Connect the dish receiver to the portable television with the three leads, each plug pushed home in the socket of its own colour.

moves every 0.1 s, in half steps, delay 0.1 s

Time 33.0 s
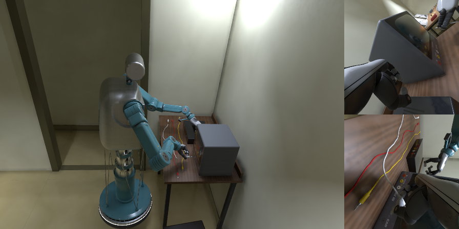C531 R552764552565571471528512595001t518535607i518557608m506545562e500704475 L579756616535592483440536571012t518472607i518434607m506457575e480718657

hold
hold
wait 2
R501504506497496504500
R502508512497492508500
R502514525496486513500
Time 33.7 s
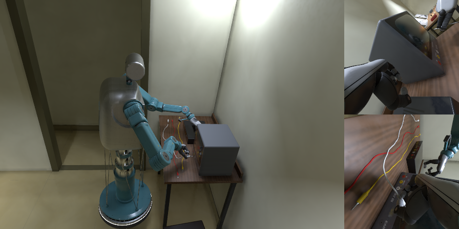C531 R553764553565571473525513596001t518535607i518557608m506545562e501703476 L579756616535592483440536571012t518472607i518434607m506457575e480718657

R502522537495482519500
R503526543494478523500t501508496
R505528545496476526500
R508528540496478526500t501509495i502491495
R513530531496482526500t501511494i502490494
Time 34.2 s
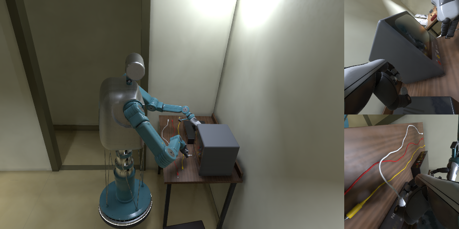C531 R554769561557579479508520598001t518535607i518557608m506545562e509703483 L579756616535592483440536571012t518472607i518434607m506457575e480718657

R517530519498490526500t501512493i502489493
R519528509498494524500t501514492i502487492
R513522504499498518500t501513493i502488493
R510512502500500510500t500508496i501492495
R504506501t501506497i497494496
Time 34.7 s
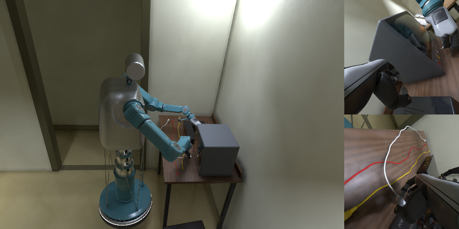C531 R557778567540590483492523597000t518536606i523556608m506545562e517700492 L579756616535592483440536571012t518472607i518434607m506457575e480718657

hold
hold
hold
hold
R502504498500506502500
